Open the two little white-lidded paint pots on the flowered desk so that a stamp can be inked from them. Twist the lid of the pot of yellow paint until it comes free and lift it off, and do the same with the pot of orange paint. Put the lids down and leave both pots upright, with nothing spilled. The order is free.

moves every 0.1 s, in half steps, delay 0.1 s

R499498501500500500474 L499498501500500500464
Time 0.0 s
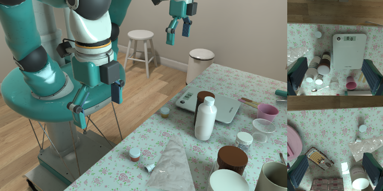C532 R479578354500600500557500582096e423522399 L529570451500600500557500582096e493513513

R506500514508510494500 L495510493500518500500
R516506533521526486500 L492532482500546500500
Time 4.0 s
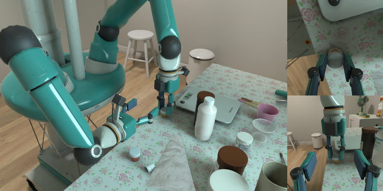C532 R502609405557500582582500443070e432551378 L521628433500600500565500424031e502529489

hold
R509498517 L500478500
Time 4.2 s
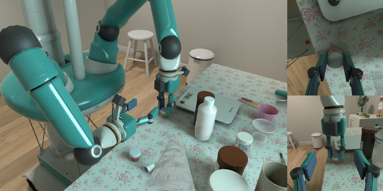C532 R502609405557500582582500443070e431551378 L521628433500600500565500424031e502529489

R523498534 L500456500
R535496551 L500434503
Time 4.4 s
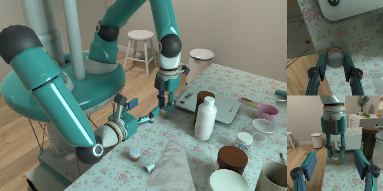C532 R504609408557500582582500443070e433550379 L521624432500600500565499424031e501527491

R541496562 L502422504
R545496566 L503414506
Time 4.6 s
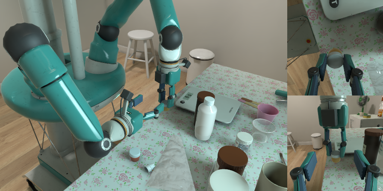C532 R508609413557500582582500443070e435550380 L521618433501600500565499424031e501526492

R545496566 L503416508
R544496565 L508430512
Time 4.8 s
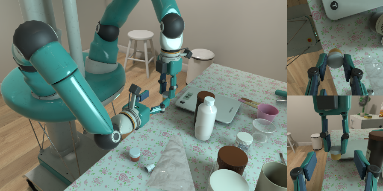C532 R513609420557500582582500443070e439549383 L522609433501600499565499424031e499523495

R542496563 L511448518
R538498556 L512472519
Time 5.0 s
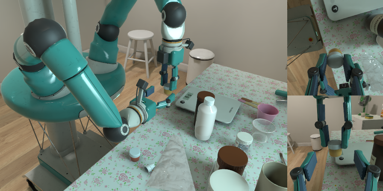C532 R517609428557500582582500443070e444549386 L523602435500600499565499424031e497520498

R530498547500500500486 L511492515
R520496532 L505500510
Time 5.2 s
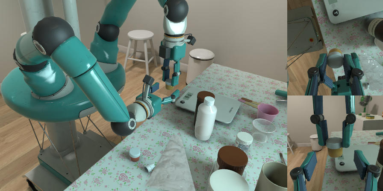C532 R521609433557500582582500443070e448549389 L524600437500600499565499424031e497519500

R514496518
R506498508
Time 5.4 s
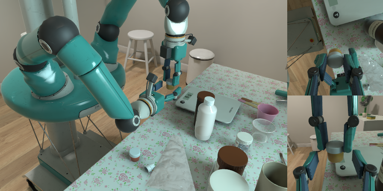C532 R523609436556500583583500444059e450549391 L524601438500600500565500424031e497519501

hold
hold
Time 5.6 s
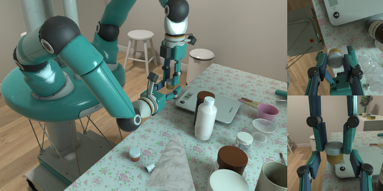C532 R524609437557500582582500443056e451549392 L524600438500600500565500424031e497519501

R499496501500500500460
R499496501500500500460
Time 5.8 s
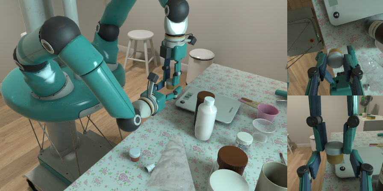C532 R524609437557500582582500443056e451549392 L524601438500600500565500424031e497519501

R499496501500500500460
R500498500500500500460
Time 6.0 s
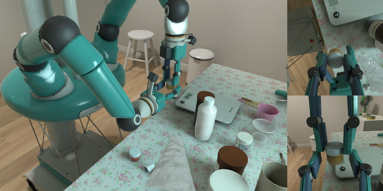C532 R524609437557500582582500443049e451549392 L524601438500600500565500424031e497519501

R500498500500500500460
R497498500500500500470
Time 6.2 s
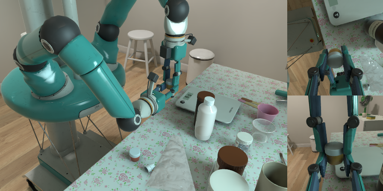C532 R524609437557500582582500443028e451549392 L524601438500600500565500424031e497519501

hold
hold
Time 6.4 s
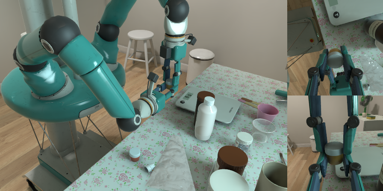C532 R524609437557500582582500443028e451549392 L524601438500600500565500424031e497519501

hold
hold
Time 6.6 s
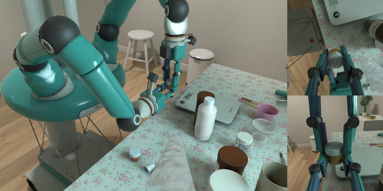C532 R524609437557500582582500443027e451549392 L524601438500600500565500424031e497519501

L500496500500456500500
L500496500500410500500
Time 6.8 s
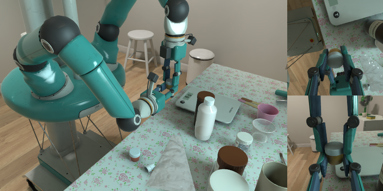C532 R524609437557500582582500443027e451549392 L524601438500600500568500426031e497519501

L500496500500390500500
L500498500500388500500
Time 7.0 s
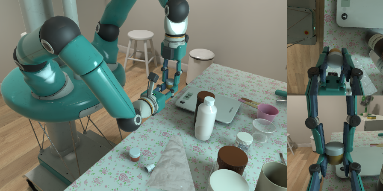C532 R524609437556500583583500444027e451549392 L524600438500600500590500457031e497519500

L500496500500388500500
L501496501500390500500
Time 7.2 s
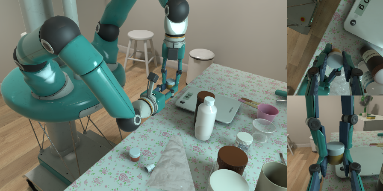C532 R524609437557500582582500443027e451549392 L524601438500600500600500497031e497519500

L501496501500390500500
L501496501500390500500
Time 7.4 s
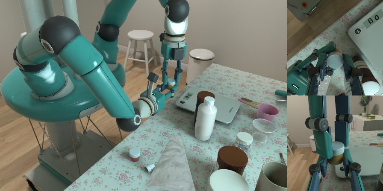C532 R524609437557500582582500443027e451549392 L524600438500600500593500537031e497519500

L500496500501390499500
L501496501501392499500
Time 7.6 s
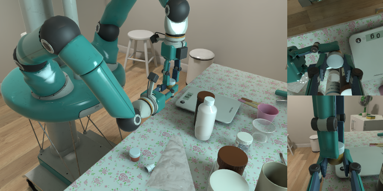C532 R524609437557500582582501443027e451549392 L524600438500600500571501571031e497519501

L501496501501392499500
R499498501499500499539 L501496501500398500500
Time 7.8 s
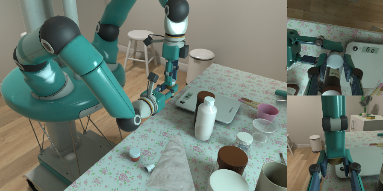C532 R524609437557500582582501443027e451549392 L524600438500600500537500593031e497519500

L501496501500434500500
hold
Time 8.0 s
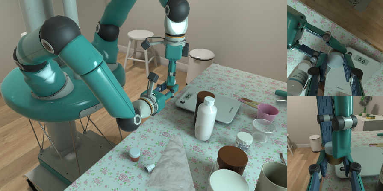C532 R524609437557500582582500443031e451549392 L524600438500600500503500600031e497519500

R499496499500500500500
hold
